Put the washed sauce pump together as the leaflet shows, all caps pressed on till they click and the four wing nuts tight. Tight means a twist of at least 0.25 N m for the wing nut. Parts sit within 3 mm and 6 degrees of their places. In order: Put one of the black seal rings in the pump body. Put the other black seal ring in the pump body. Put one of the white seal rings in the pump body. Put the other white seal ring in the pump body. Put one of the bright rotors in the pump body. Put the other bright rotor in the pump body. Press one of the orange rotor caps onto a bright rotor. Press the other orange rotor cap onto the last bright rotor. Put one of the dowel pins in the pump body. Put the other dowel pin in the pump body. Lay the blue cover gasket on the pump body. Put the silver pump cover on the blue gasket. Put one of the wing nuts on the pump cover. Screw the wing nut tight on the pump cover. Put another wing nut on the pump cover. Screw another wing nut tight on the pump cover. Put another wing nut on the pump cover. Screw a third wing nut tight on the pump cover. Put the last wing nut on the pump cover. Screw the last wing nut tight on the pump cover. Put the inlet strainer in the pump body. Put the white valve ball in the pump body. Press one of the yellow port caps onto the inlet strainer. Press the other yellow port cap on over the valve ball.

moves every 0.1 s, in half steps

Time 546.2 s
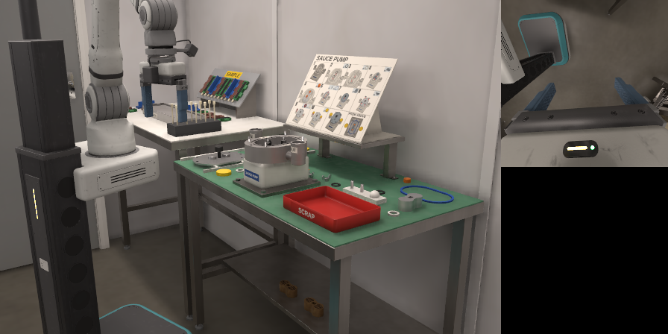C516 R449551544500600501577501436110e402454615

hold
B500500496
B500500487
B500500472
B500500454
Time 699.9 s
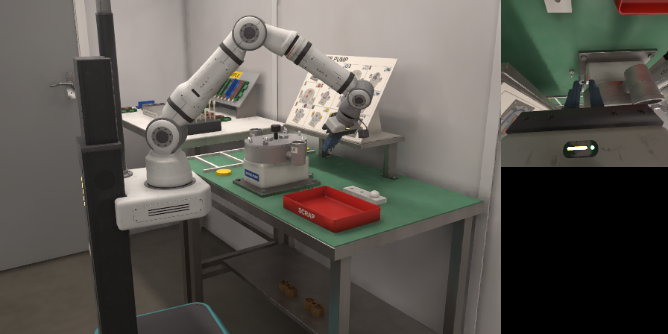C516 R559596651461582542426499433016e500503632

R468426501501406502500
R462432507501406502500
R452446519500404500500
R444462533498406501500
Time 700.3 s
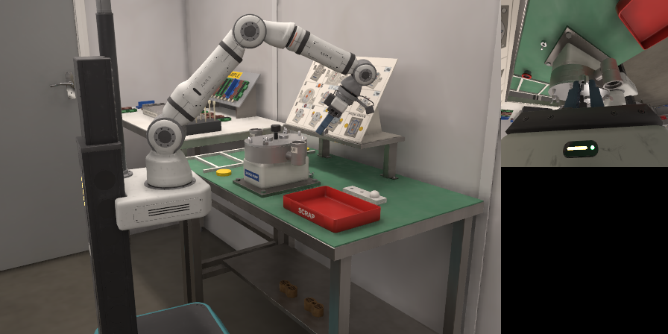C516 R551582652443581509484500401016e497501641

R438488548498412501500
R442510553501424502500
R459526540501452502500
R478528523500478500500
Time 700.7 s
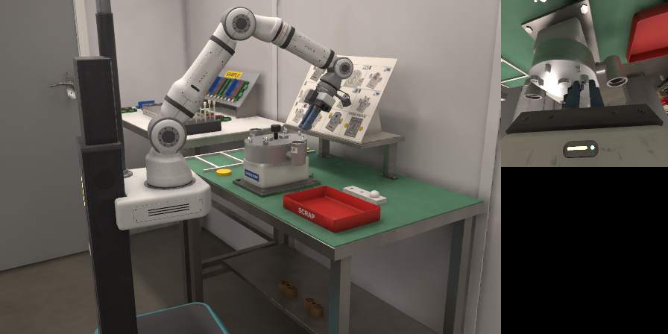C516 R539583661446581478536499407016e489497652

R492520507
hold
hold
hold
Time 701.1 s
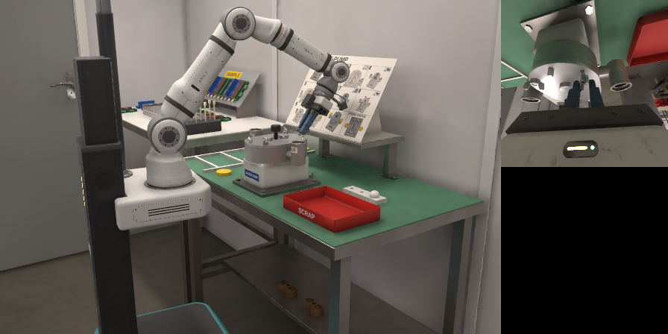C516 R538585662447581477539500408016e489497653

R498492501508506497500
R496486501513512495500
R496494499515514495500
R496508499514512497500
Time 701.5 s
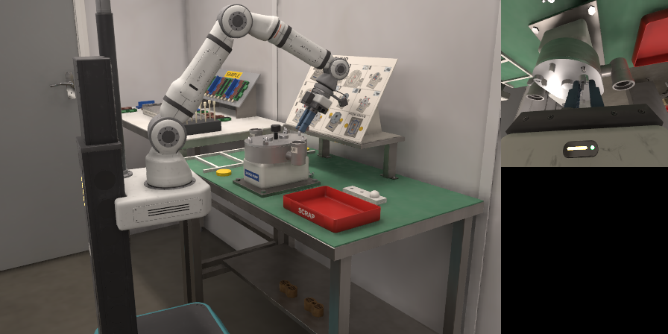C516 R538584662448584487533505406016e487494650

R498510501508508499500
R500504500504504499500
hold
hold
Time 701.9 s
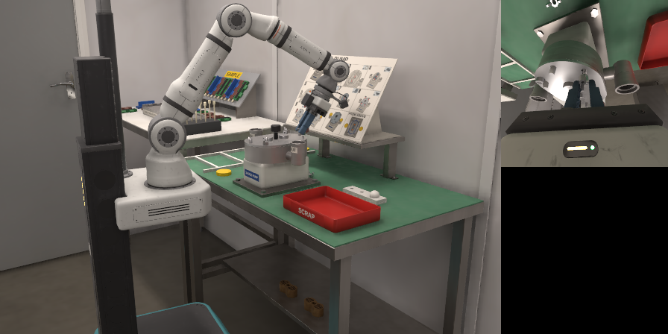C516 R538585662448585492529509405016e487494649

hold
R500500500500502500500
R500502500
R500506500500502500500
R498508501
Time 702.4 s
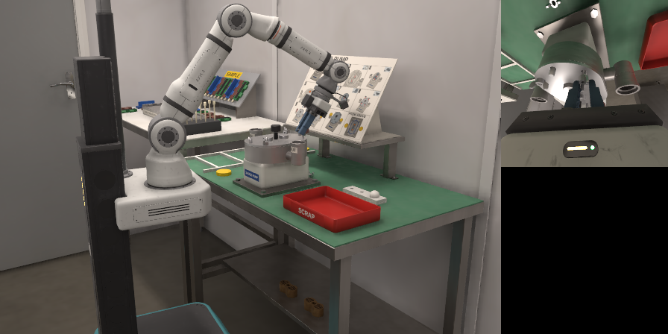C516 R538586663448585493528509404016e487494649

R498508501
R500508500
R500510500
R500512500
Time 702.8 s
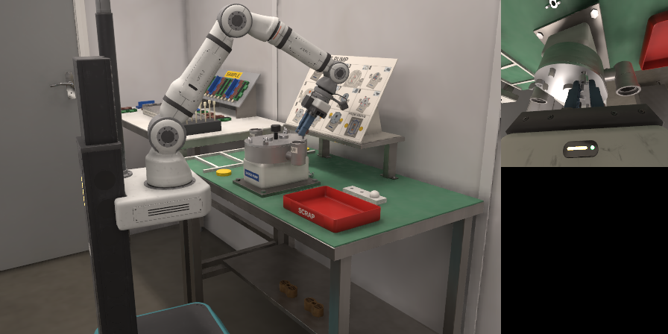C516 R538587663448585493528509404016e487494649

R500500500
hold
hold
hold
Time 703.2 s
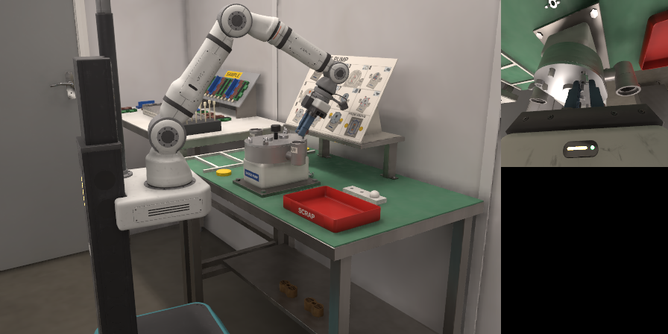C516 R537587662448585493528509404016e487494649

hold
hold
R500494500
R500490500
hold
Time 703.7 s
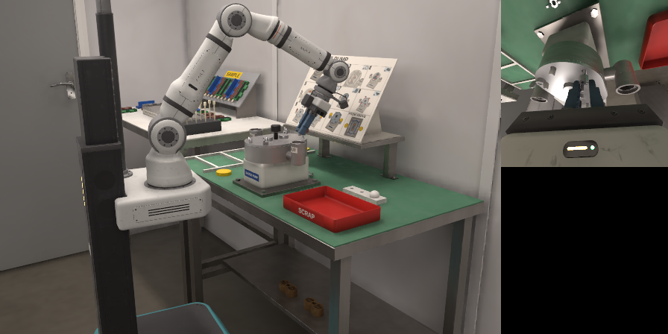C516 R538586663448585493528509404016e487494649

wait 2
R500500500
R500502500
R500504500502500499500
R500508500
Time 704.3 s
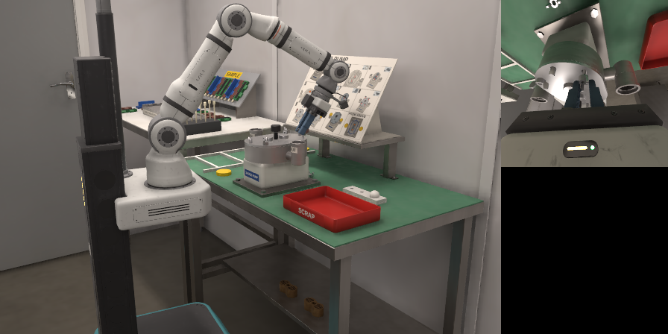C516 R538586663448585493528509404016e487494649

R500508500
R500508500
R500510500
R500512500
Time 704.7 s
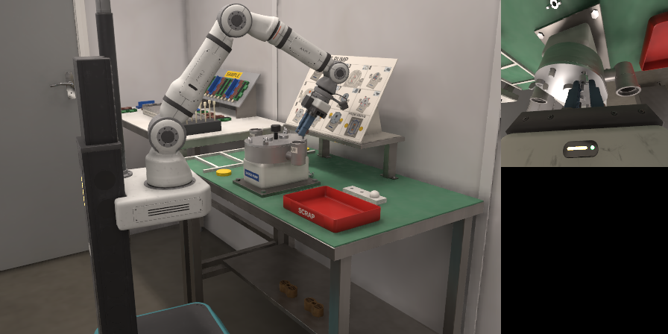C516 R538587663448585493528510404016e487494649

R500500500
hold
hold
R500500500
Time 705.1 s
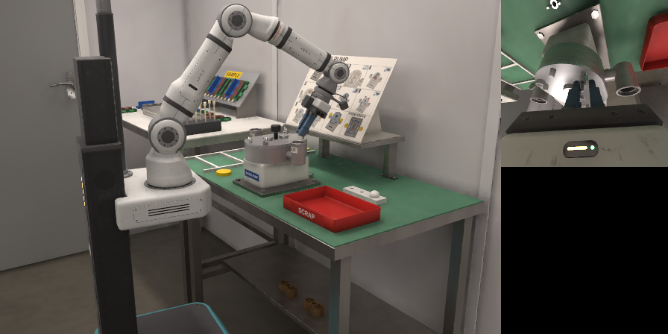C516 R538587663448585493528510404016e487494649

hold
hold
R500496500
R500492500
R500492500
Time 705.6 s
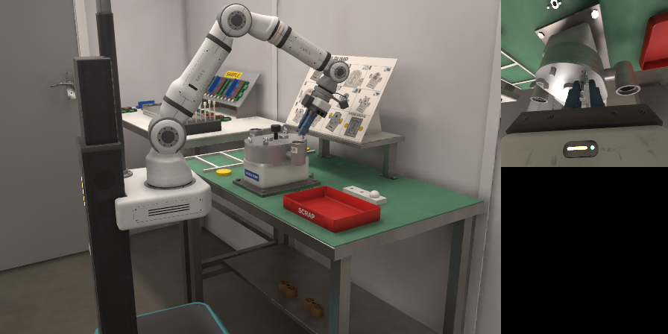C516 R538586663448585493528510404016e487494649

hold
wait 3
R499502498
R499504498
R499506498
